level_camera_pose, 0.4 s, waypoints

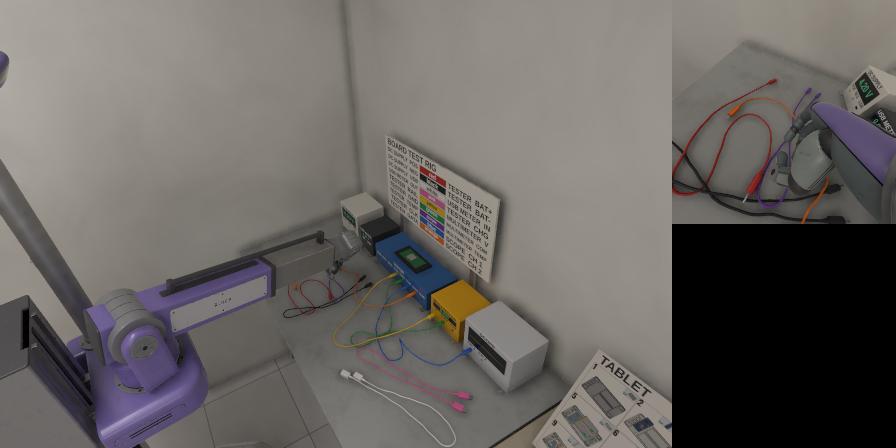R -148 1028 1149, -26 95 -16, -27 9 96, 4, tips 17 31 104, 18 64 104, 7 36 86, -8 31 78, -19 32 71. Base. Camera 1098, -7 57 82, 99 12 0
R463757537474595484473509596004t500500500i500500500m500500500r500500500l500500500 B500500500

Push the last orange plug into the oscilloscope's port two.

R450757542488597477425506566003t499499500l501500500
